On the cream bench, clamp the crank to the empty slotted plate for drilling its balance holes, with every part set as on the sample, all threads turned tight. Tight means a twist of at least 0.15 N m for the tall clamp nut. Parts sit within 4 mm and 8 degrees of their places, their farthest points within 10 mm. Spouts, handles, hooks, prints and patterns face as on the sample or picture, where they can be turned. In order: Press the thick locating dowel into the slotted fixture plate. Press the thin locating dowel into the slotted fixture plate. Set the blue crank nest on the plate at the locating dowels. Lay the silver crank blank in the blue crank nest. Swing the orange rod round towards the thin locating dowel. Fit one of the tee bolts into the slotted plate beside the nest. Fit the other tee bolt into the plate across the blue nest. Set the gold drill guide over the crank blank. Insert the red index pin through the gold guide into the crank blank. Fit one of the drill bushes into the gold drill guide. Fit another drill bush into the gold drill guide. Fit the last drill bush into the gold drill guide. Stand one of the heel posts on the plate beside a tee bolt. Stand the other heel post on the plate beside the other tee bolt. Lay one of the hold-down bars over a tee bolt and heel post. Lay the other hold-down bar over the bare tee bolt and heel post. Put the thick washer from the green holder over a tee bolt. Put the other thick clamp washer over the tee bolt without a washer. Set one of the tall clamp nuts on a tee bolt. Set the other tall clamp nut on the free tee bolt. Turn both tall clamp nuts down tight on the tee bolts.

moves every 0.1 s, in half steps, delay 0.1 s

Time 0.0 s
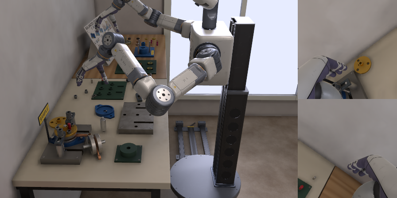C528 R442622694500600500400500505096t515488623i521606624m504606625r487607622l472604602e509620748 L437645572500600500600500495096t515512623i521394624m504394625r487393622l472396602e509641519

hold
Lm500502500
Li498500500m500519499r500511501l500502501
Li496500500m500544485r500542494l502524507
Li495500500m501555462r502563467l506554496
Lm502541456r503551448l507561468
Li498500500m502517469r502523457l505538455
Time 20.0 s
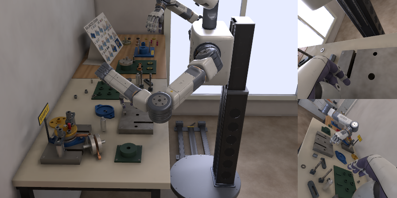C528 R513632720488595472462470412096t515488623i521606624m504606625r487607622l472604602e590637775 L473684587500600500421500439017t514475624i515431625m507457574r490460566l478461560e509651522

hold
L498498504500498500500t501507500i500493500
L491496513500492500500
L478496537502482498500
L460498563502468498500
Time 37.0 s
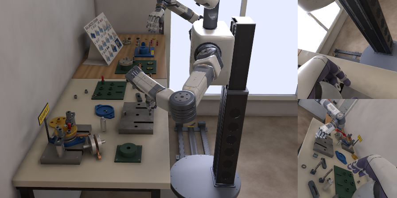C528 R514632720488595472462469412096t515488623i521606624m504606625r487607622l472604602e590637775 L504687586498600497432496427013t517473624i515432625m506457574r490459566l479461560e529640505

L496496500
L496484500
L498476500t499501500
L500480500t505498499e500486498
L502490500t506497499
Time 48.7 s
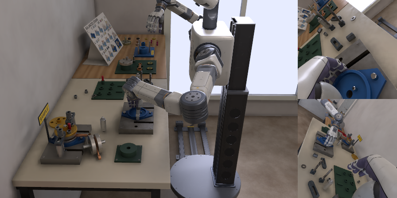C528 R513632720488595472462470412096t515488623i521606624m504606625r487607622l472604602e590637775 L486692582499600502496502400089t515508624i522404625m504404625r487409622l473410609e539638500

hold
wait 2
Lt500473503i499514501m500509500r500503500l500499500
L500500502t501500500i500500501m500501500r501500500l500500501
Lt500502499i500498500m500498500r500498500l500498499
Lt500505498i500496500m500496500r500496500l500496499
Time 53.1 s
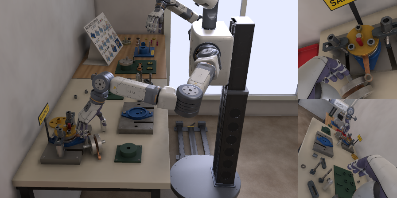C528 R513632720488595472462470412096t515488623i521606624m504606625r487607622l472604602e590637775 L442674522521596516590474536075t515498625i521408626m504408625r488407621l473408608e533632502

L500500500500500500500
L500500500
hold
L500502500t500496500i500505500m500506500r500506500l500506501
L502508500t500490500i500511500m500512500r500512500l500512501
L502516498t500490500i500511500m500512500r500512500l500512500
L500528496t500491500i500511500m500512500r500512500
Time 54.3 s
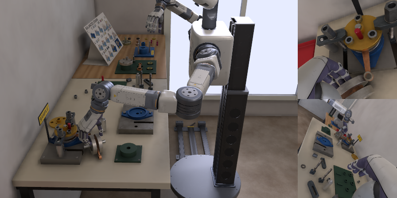C528 R513632720488595472462470412096t515488623i521606624m504606625r487607622l472604602e590637775 L442684520521596517589474537039t515480625i521425625m504426625r487427622l472429609e534634501

Lt501486496i500512498m500506498r500503499
Lt502480495i500513498m500506499r501504499
Lr500505499
Lt501479495i499513497m500506499r500504499l500502500
Ll500503500
hold
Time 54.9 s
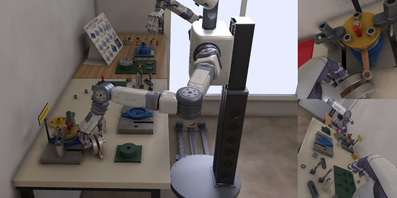C528 R513632720488595472462470412096t515488623i521606624m504606625r487607622l472604602e590637775 L442685520521596516589474537032t516478624i521430625m504432625r487428621l472433609e535634501

hold
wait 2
L502500500500500502500t500472491i500515496m500506498
L504500500500500506500t500470491i500516496r501504499
L508498499499498512500t500470490i500518495m500508498l500501500
L512498499499498518500
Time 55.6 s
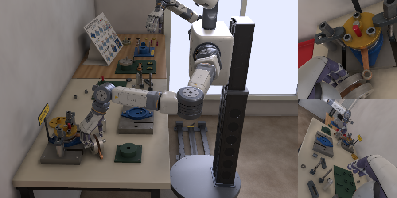C528 R513632720488595472462470412096t515488623i521606624m504606625r487607622l472604602e590637775 L442685520518597516590477537032t516477624i521430625m504431625r487428621l472434609e537633500

L518496499499496522500
L524496502498492526500
L526498504498490528500
L524500504498490528500
L524500506498488526500
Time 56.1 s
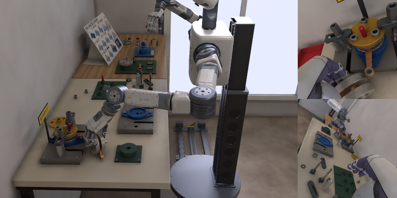C528 R513632720488595472462470412096t515488623i521606624m504606625r487607622l472604602e590637775 L446684520496599515590497543032t515477624i521430625m504431625r488427621l472435609e550630496

L524500506496488526500
L521502509492488526500
L519502511490486523500
L517504515488484523500
L515504517485484521500
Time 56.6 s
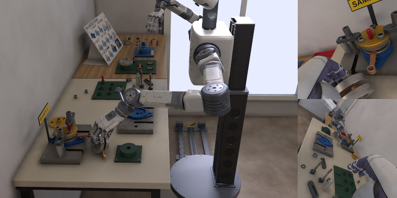C528 R513632720488595472462470412096t515488623i521606624m504606625r487607622l472604602e590637775 L450684521473596507583520552032t514477624i521430625m504431625r488427621l472435609e558627495

L513504517483484519500
L511506517483484517500
L509508519481484517500t503471491m501509497r500505499
L509508519481484517500
L507508518481484517500
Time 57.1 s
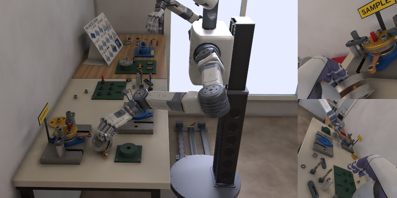C528 R513632720488595472462470412096t515488623i521606624m504606625r487607622l472604602e590637775 L453685525457590487570542558032t514478624i521431625m504431625r488427621l472435609e553631496

L505510516479484515500
L503510518479484515500
L501512516479484513500
L501510514481484511500
L499510510485488509500e463526516
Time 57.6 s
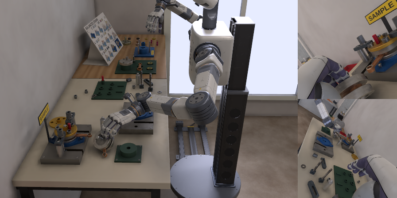C528 R513632720488595472462470412096t515488623i521606624m504606625r487607622l472604602e590637775 L454687529449579465555561557032t514478624i521431625m505432625r488428621l472435609e543641499

L500508506489492507500t504469490
L498504502494494504500
L498502498496496500500
L498502498
hold
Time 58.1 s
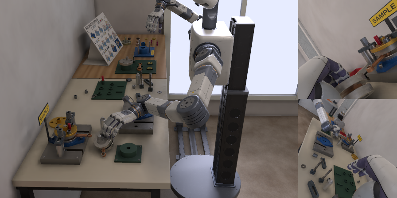C528 R513632720488595472462470412096t515488623i521606624m504606625r487607622l472604602e590637775 L455688531448574457549567556032t515478624i521432625m505432625r488428621l472435609e539644501

hold
hold
hold
L498502498
hold
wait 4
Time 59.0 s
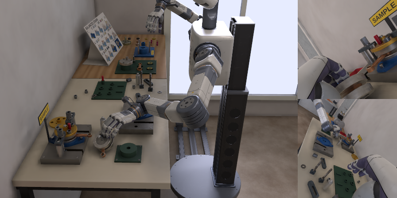C528 R513632720488595472462470412096t515488623i521606624m504606625r487607622l472604602e590637775 L454688530448574457549567556032t515478624i521431625m505432625r488428621l472435609e539643501

L502500502t501484496i500509498m500504498r500502500
Lt500501500i500501500m500501500r500501500
Lt500502500i500498500m500498500r500498500l500498500
Lt500504500i500497500m500496500r500496500l500495500
L504498506t500509500i500491500m500490500r500491500l499485501
L507494511t500520500i500477499m500482500r500477500l499475500
L515486517t500527500i500464496m500470500r500469500l499474496
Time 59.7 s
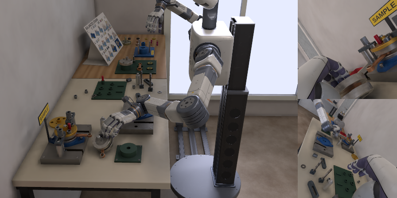C528 R513632720488595472462470412096t515488623i521606624m504606625r487607622l472604602e590637775 L455688531448574457549567556055t515489624i521418626m505420625r488416622l471419610e539643501

L521476521502500500500t500531495i500462491m500464495r500465492l498470487
L519464521506504496500t500522493i500479492r500480493l501479488
L511454513515508489500t500514494i500494496m499486495l501484490
L498452496527514480500l502493495
L487454479536520472500l500496497
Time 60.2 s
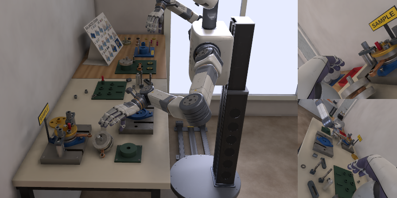C528 R513632720488595472462470412096t515488623i521606624m504606625r487607622l472604602e590637775 L458679535453582468557556559096t515522618i521384618m504384620r487383616l472388597e544637499

L480468473542522469500m500500499l500498498
L476484470544524467500
L474494468544524465500
L472496466543524463500
L472498468543524463500
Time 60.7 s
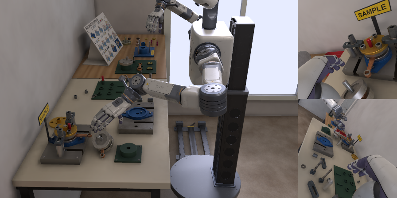C528 R513632720488595472462470412096t515488623i521606624m504606625r487607622l472604602e590637775 L453675528478597509580512558096t515523618i521384618m504384619r487383616l472389598e556627495

L472502470541524459500
L470508470541526459500
L472514474539526458500
L476526476533522462500
L481534483526518470500
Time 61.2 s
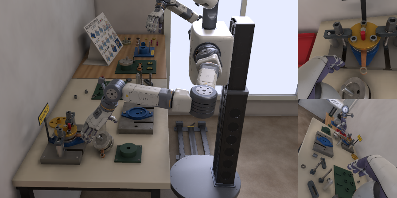C528 R513632720488595472462470412096t515488623i521606624m504606625r487607622l472604602e590637775 L447677522519589543586465536096t515523618i521384618m504384619r487383616l472389598e542632498

L489530489515512481500
L494522494507506490500
hold
hold
hold
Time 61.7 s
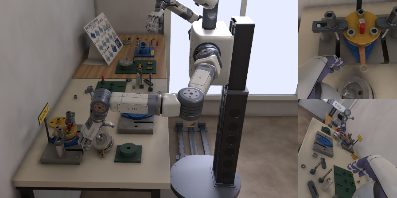C528 R513632720488595472462470412096t515488623i521606624m504606625r487607622l472604602e590637775 L446682521529583548584454528096t515523618i521384618m504384619r487383616l472389598e536635501

hold
hold
hold
L500500502
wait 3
L504512502498494496500t500492504i500505503m500504503r500504503l500510506
L506524506496490494500
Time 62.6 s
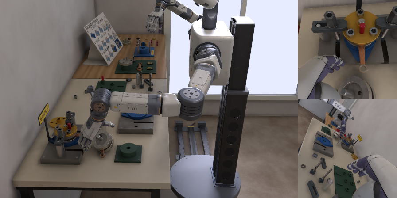C528 R513632720488595472462470412096t515488623i521606624m504606625r487607622l472604602e590637775 L446682521529583548584454528096t515523618i521384618m504384619r487383616l472389598e536635501

L509536515496492494500t500492504i500505503m500505503r500504503
L511538519498496496500t500495503i500504503m500505503r500505503l499505503
L509530515t500496502i500504503m500505503r500506503l499506503e510496497
L507518509500498500500t500495502i500506503m500505502r500506502
L504506504i500507502m500505501r500505501
